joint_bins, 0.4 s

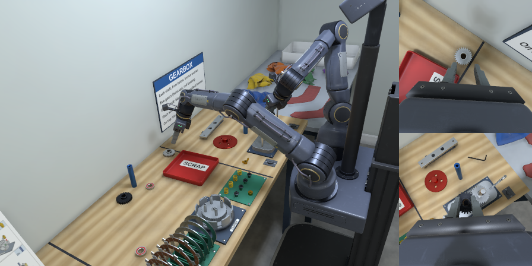R joints -23 14 38 119 -53 79 -69, 336 -67 178, 49 -28 -83, -49 -87 0, 25. L joints -6 54 12 55 -50 63 -124, 700 175 82, 37 19 -91, 46 -89 0, 41. Torso joints 455. Base. Camera -97 1165 860, 47 -71 -52, -86 -51 -9

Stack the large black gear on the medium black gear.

128 128 128 128 128 128 128 3 134 147 126 101 131 131 121 96 128 128 128 128
